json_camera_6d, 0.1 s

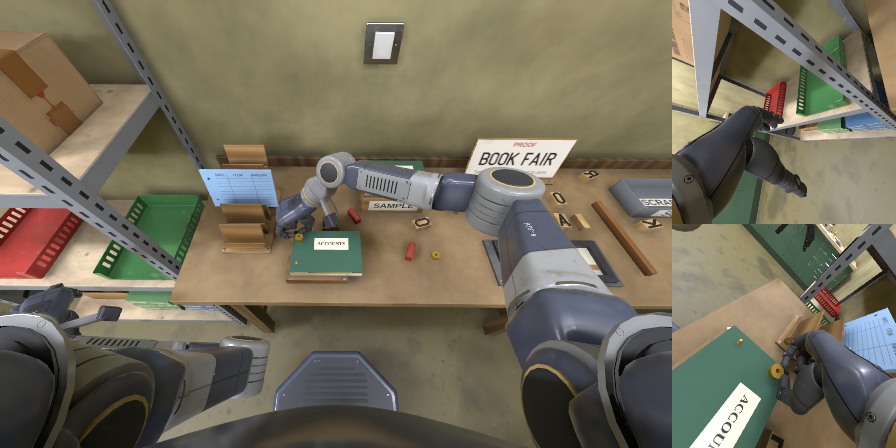R -107 30 670, 0 56 83, -99 13 -9, 1, tips 13 33 108, 21 55 108, 7 44 70, -9 39 63, -22 40 57. L -543 200 519, -34 58 74, 51 78 -37, 96, tips 15 12 123, 21 -106 124, 4 -106 125, -13 -107 122, -28 -104 102. Base. Head 0 56. Camera 627, 0 -56 -83
{"right": {"position": [-0.107, 0.030, 0.670], "rotation": [0.158, 0.818, -0.553, -0.987, 0.131, -0.089], "gripper": 0.001, "thumb": [0.013, 0.033, 0.108], "index": [0.021, 0.055, 0.108], "middle": [0.007, 0.044, 0.070], "ring": [-0.009, 0.039, 0.063], "little": [-0.022, 0.040, 0.057]}, "left": {"position": [-0.543, 0.200, 0.519], "rotation": [0.789, -0.255, 0.559, 0.511, 0.777, -0.368], "gripper": 0.096, "thumb": [0.015, 0.012, 0.123], "index": [0.021, -0.106, 0.124], "middle": [0.004, -0.106, 0.125], "ring": [-0.013, -0.107, 0.122], "little": [-0.028, -0.104, 0.102]}, "base": [0.000, 0.000, 0.000], "head": [0.001, 0.977]}

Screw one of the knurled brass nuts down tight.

{"right": {"position": [-0.108, 0.032, 0.669], "rotation": [0.161, 0.816, -0.555, -0.987, 0.133, -0.090], "gripper": 0.000, "thumb": [0.021, 0.037, 0.105], "index": [0.020, 0.050, 0.105], "middle": [0.007, 0.044, 0.070], "ring": [-0.009, 0.039, 0.063], "little": [-0.021, 0.039, 0.057]}, "left": {"position": [-0.543, 0.200, 0.519], "rotation": [0.789, -0.255, 0.559, 0.511, 0.777, -0.368], "gripper": 0.096, "thumb": [0.015, 0.012, 0.123], "index": [0.021, -0.106, 0.124], "middle": [0.004, -0.106, 0.125], "ring": [-0.013, -0.107, 0.122], "little": [-0.028, -0.104, 0.102]}, "base": [0.000, 0.000, 0.000], "head": [0.001, 0.977]}
